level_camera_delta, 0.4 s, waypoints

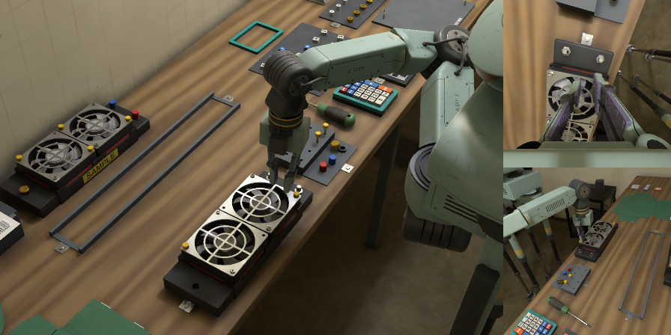R 65 928 965, -1 100 0, 94 1 -35, 20. Base. Camera 1025, 0 68 73, 100 -1 0

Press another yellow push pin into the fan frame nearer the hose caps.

R561500633501517499500 B500500500
